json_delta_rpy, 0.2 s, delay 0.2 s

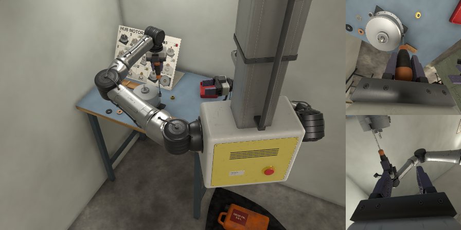R 452 63 1008, -3 100 0, -100 -3 0, 56. L 566 288 1068, 0 -1 -100, -15 -99 1, 29. Base. Camera -668 272 1922, 72 -3 -69, -8 -100 -4

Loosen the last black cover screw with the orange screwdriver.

{"left": {"position": {"x": -0.1, "y": 1.5, "z": 0.0}, "rotation": {"roll": 0.0, "pitch": 0.1, "yaw": 25.0}, "grip": 0.24}}
